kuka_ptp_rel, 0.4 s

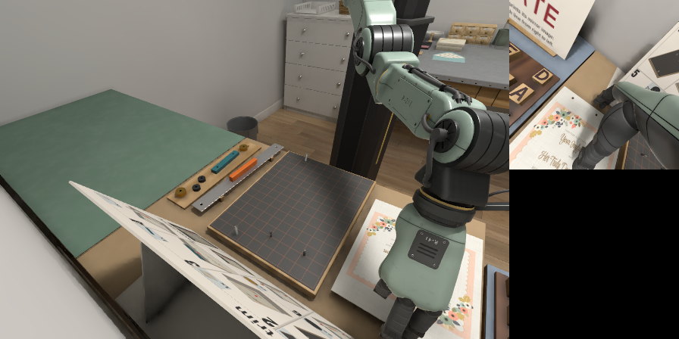R joints -62 59 35 -11 -77 33, 450 668 54, -26 -14 -96, 83 47 -29, 115, tips 19 -13 147, 30 125 149, 8 126 150, -13 48 80. Torso joints 587. Base. Camera 749 751 476, -31 -72 -62, -91 41 -4

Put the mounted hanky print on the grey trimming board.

PTP_REL {A1 -1.68, A2 -7.42, A3 13.33, A4 -0.75, A5 -6.15, A6 0.42}
